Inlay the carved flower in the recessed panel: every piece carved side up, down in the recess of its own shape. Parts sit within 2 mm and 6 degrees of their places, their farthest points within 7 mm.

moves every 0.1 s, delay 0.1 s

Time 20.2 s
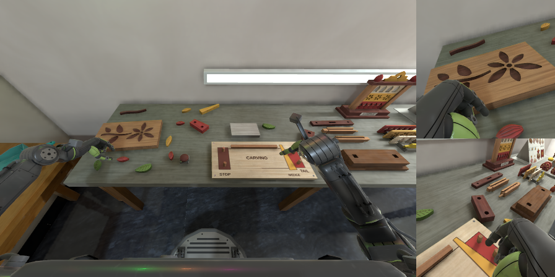C549 R585616335484592537592500539047t515504625i515589626m506544574r490540566l478539560e609609253 L389636342540591509517503402021t515478625i515429625m506457574r490460567l478461560e372585238 E500549

L513517500
L507516500
L502513500
L501508499
L501503499
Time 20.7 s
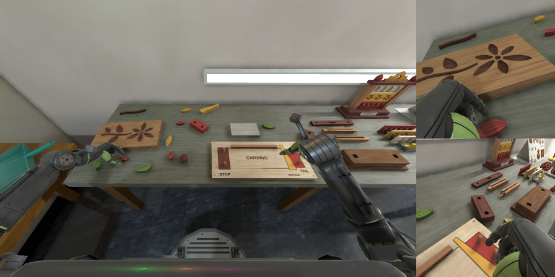C549 R585616335484592537592500539047t515504625i515589626m506544574r490540566l478539560e609609253 L395645342540591508517502402021t515478625i515429625m506457574r490460567l478461560e375591239 E500549

hold
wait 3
L500498500
L500497499
hold
hold
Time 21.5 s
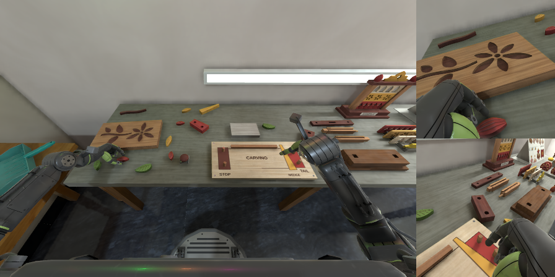C549 R585616335484592537592500539047t515504625i515589626m506544574r490540566l478539560e609609253 L395645342540591509517502402021t515478625i515429625m506457574r490460567l478461560e375591239 E500549

hold
Lt500493500i500505500
hold
Lt500494500i500505500
Lt500495500i500505500
Lt500496500i500505500
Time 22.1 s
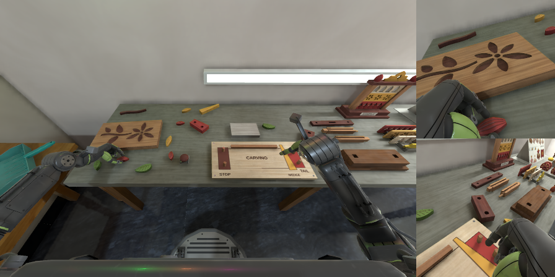C549 R585616335484592537592500539047t515504625i515589626m506544574r490540566l478539560e609609253 L395645342540591509517502402011t515471625i515434625m506457574r490460567l478461560e375591239 E500549

Lt500495500i500505500
Lt501494498i501506498m500500499r500500499l501500499
Lt501488496i502512496m500500497r500500497l501500497
Lt502483494i503517494
Lm500500497r500500497l501500497
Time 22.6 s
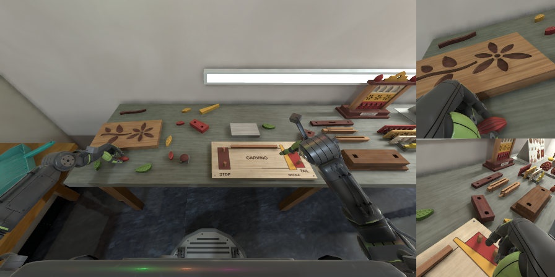C549 R585616335484592537592500539047t515504625i515589626m506544574r490540566l478539560e609609253 L395645342540591509517502402008t515469624i516437625m506456572r490460565l479461558e375591239 E500549

Lt501483494i502517494m500500497r500500497l501500497
Lm500500497r500500497
Lm500500497r500500497l500500498
Lm500500497r500500497l500500498
hold
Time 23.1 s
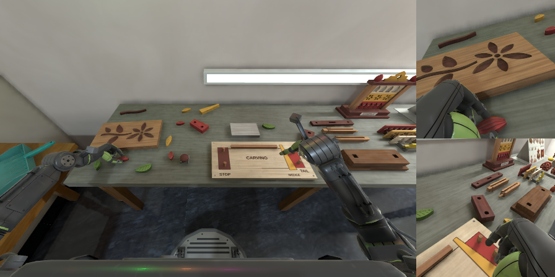C549 R585616335484592537592500539047t515504625i515589626m506544574r490540566l478539560e609609253 L395645342540591509517502402007t515468624i515437625m506456568r490460560l479461554e375591239 E500549

L501494500t502483495m500500497r500499498l500499498
L501485500
L501473500500499500500
L502463502500496500500m500499498r499499499l500499499
L504463505500492500500
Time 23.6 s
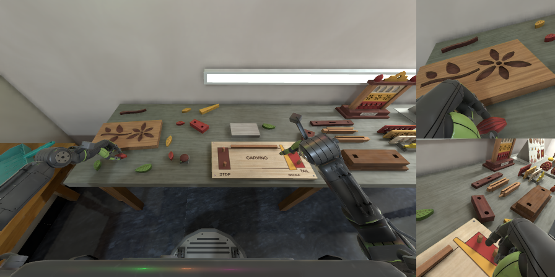C549 R585616335484592537592500539047t515504625i515589626m506544574r490540566l478539560e609609253 L395637342540591509519502402007t515469624i515437625m507456564r490459558l479460552e374588239 E500549

L506472508500487500500
L506483510500483500500r500499499l500499499
L506492511500481500500
L507497512500481500500
L507499512501482500500
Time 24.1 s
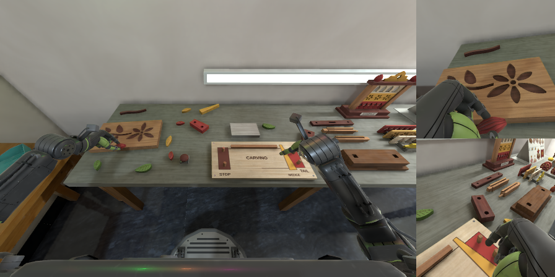C549 R585616335484592537592500539047t515504625i515589626m506544574r490540566l478539560e609609253 L398626348535592520546502411008t515469624i515437625m507455563r490458556l478458551e373587241 E500549

L506499512501482500500
L507499511500482500500
L507499512500482501500
L506500512500481501500
L506500511500481500500
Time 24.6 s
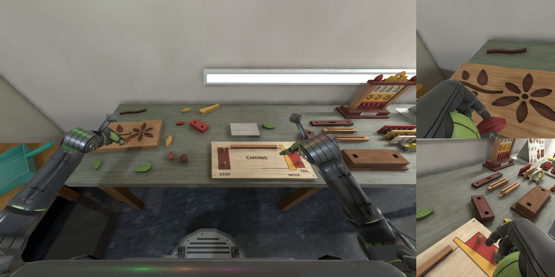C549 R585616335484592537592500539047t515504625i515589626m506544574r490540566l478539560e609609253 L401626355525592531574503432008t515469624i515437625m507455563r490458556l478458551e382599251 E500549

L507499511500482500500
L507499512500482501500
L507500512500482501500
L507500512500482500500
L506499512500482500500
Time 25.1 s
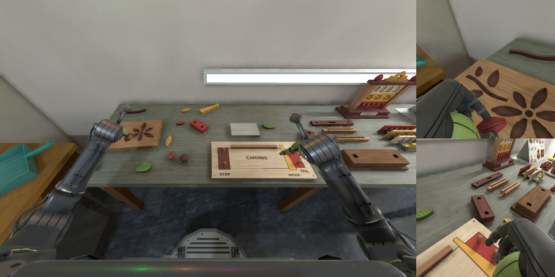C549 R585616335484592537592500539047t515504625i515589626m506544574r490540566l478539560e608609253 L404627363512592538592503462008t515469624i515437625m507455563r490458556l478458551e394607264 E500549

L507499511500482500500
L507499511500482500500
L507500512500482501500
L506501511499483501500
L505505509500486500500
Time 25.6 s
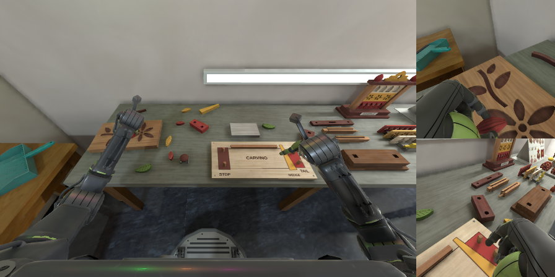C549 R585616335484592537592500539047t515504625i515589626m506544574r490540566l478539560e608609253 L407627370498592540600504496008t515469624i515437625m507455563r490458556l478458551e408609279 E500549

L504512507500489500500e514497512
L502516504500493500500
L500515501
L500511500
hold
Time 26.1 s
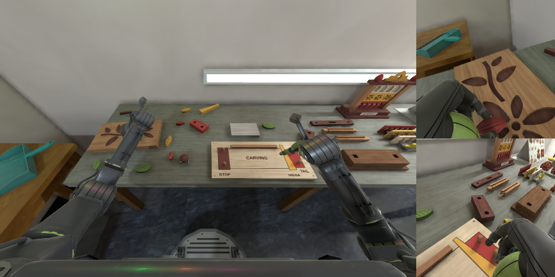C549 R585616335484592537592500539047t515504625i515589626m506544574r490540566l478539560e608609252 L408634372492592539599504510008t515469624i515437625m507455563r490458556l478458551e416608285 E500549

L500500499
hold
hold
L501503500
L502507500501502500500
L501506499
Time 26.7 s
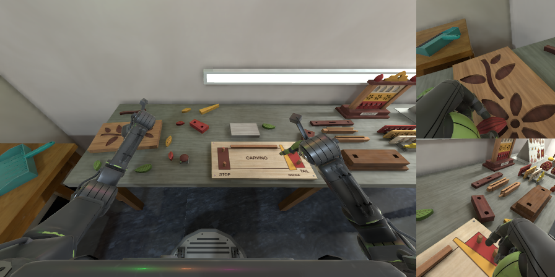C549 R585616335484592537592500539047t515504625i515589626m506544574r490540566l478539560e608609252 L409636373493592539599504509008t515469624i515437625m507455563r490458556l478458551e416609284 E500549

L499503499
hold
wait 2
L500500499
L500501499500499500500
L500503499
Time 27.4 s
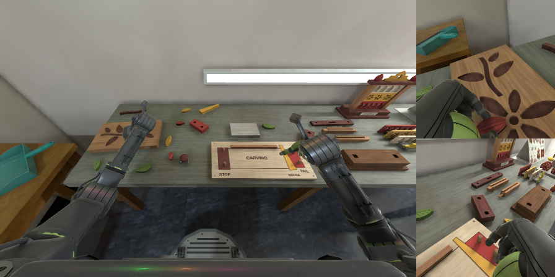C549 R585616335484592537592500539047t515504625i515589626m506544574r490540566l478539560e608609252 L409637373493591540600504508008t515469624i515437625m507455563r490458556l478458551e416609283 E500549

L499503500
L499504499
L500504499
hold
L500503499
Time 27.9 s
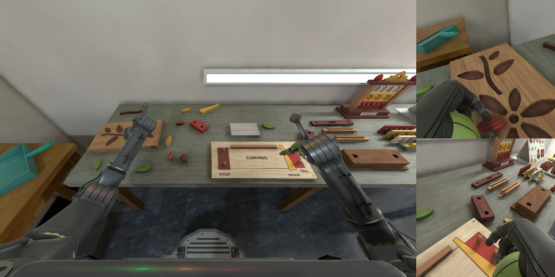C549 R585616335484592537592500539047t515504625i515589626m506544574r490540566l478539560e608609253 L409639373492591540600504509008t515468624i515437625m507455563r490458556l478458551e417610284 E500549

hold
hold
L500501499t500492498i501509498
L500499499499500500500t499500500i500501500
L500497499t500502500i500498500
L500494499t500503500i500497500
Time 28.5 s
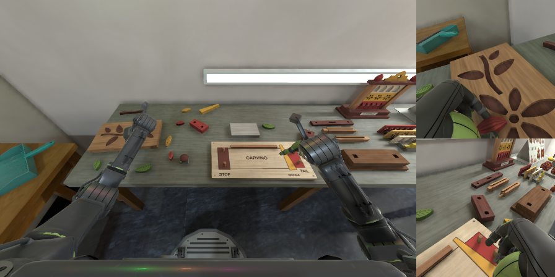C549 R585616335484592537592500539047t515504625i515589626m506544574r490540566l478539560e608609252 L409639373493592539600504509010t515469624i515435626m507455563r490458556l478458551e417610283 E500549

L500490499
L500487499
L500491499t500502500i500501500m500501505r500502503l500501501
Li500501500m500501506r500502506l501502505
Li500500499m500501504r500500505l500501504
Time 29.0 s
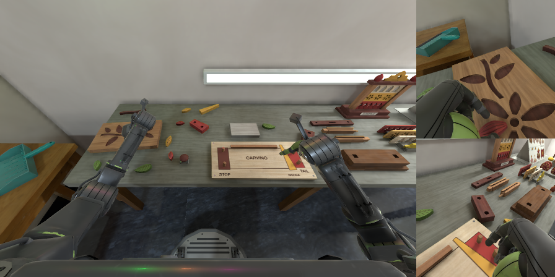C549 R585616335484592537592500539047t515504625i515589626m506544574r490540566l478539560e608609252 L409635373493592539600504509013t515472624i515433626m507456566r490459558l478459551e416609284 E500549

Li500499500m500500506r500500503l500501503
Lr500500502l501502503
Lm500500505r500500502l501502503
L499499499500500499500t500495500i500506500r500500504l501500504
L499499500501500497500
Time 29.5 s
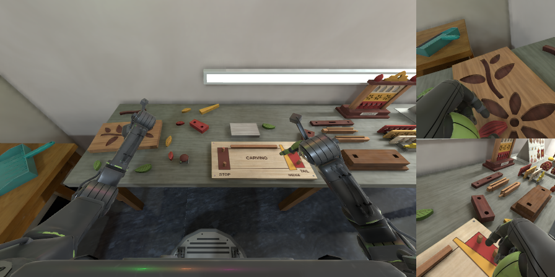C549 R585616335484592537592500539047t515504625i515589626m506544574r490540566l478539560e608609252 L409635373493592539600504509014t515473624i515432626m507457573r490460564l479462558e416609284 E500549

L498500500501500495500i501506500
L498500499501500495500t500496500i501506500
L498499499501500495500t500496500i501506500
L498499500501500495500t499496500i500506500
L498499500501500495500t499496500i500506500
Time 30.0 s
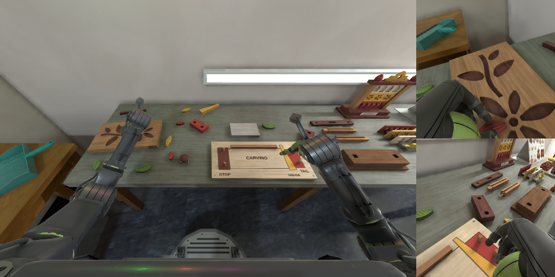C549 R585616335484592537592500539047t515504625i515589626m506544574r490540566l478539560e608609252 L409635373501591540599495509001t515466624i516442626m507457574r490460566l479461560e416609284 E500549

L499500500500500496500t500496500i501506500
L499501499500501497500t500496500i501505499
L499501499t500495500
L500505498t500495500
L501511498t500496499i500501500
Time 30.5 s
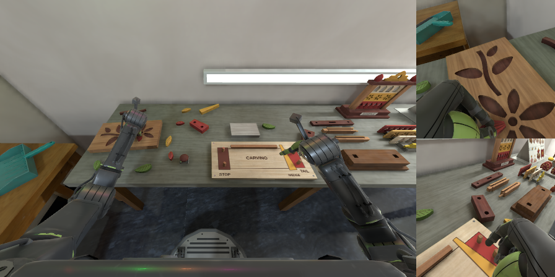C549 R585616335484592537592500539047t515504625i515589626m506544574r490540566l478539560e608609252 L408636373506591541599490508000t515462625i517450625m507457574r490460566l479461560e415609283 E500549

L501515497m500500499r500500499l500500499
L501522496499500499500t501490496i502510496m500500497r500500497l500500498e500505495
L502525496t500491498i500504499e500505495
L502526497t500486496i500507497m500500497r500500497l500500498
L502518499t500485495i500508497m500500497r500500497l500500498
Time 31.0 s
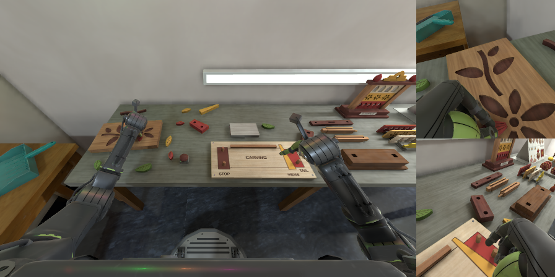C549 R585616336484591537592500539047t515504625i515589626m506544574r490540566l478539560e608609254 L407637374505589544599490508000t516463626i518452625m507457571r490460564l479461558e414610283 E500549

L502504500t501484494i501510496m500500497l500500498
L502492498t501483494i502510496m500500497r500500497l501499498
L503484491t500492498i500504499m500500499r500499499l500499499
L502482488t501489496i501508497l500499499
L501490491t502485495i502512495m500499500r500499499
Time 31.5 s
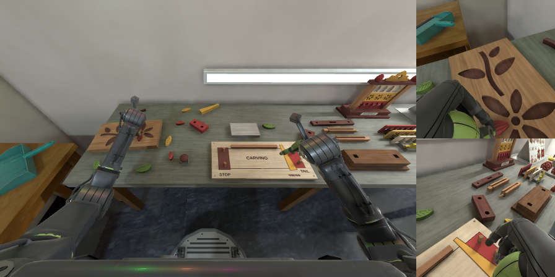C549 R585616335484592537592500539047t515504625i515589626m506544574r490540566l478539560e608609252 L409633370506591541599489508000t515461625i517450625m507457568r490459560l479460555e414610282 E500549

Lt502482493i503516493m500499498r500499498l500499498
L499499500t502481493i503517493m500500497r500499497
Lm500500497l500499498
Lt502484494i502514494m500499498r499499498l500499498
Lt501499500i499498501m500499500r499500500l501500500
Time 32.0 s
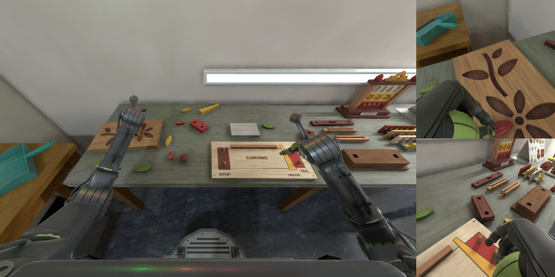C549 R585616335484592537592500539047t515504625i515589626m506544574r490540566l478539560e608609252 L409632369506591541599489508000t514460625i518452625m507456565r490458557l478458552e413610281 E500549

Lt501500500m500501504r500501504l501502503
Li496496501m500501507r500502506l501502505
Lt501498499i499499500m500501507r500501506l500502505
Lt501496499i500501500
Lr500500502
